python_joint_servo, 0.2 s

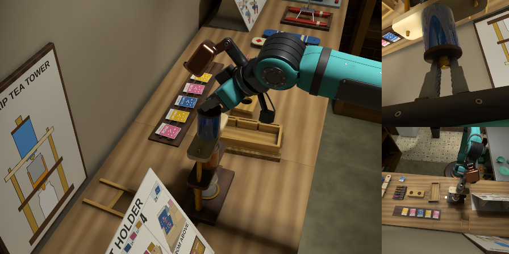R joints -41 -14 102 -10 51 14, 525 369 329, 58 34 -74, -51 86 -1, 16. Base. Camera -120 723 918, 67 -32 -67, -43 -90 0
arm.servo_j([-0.720, -0.251, 1.780, -0.167, 0.885, 0.238])
arm.gripper.move(0.016)
base.move(0.000, 0.000, 0.000)

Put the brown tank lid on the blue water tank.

arm.servo_j([-0.720, -0.250, 1.780, -0.168, 0.887, 0.238])
arm.gripper.move(0.032)
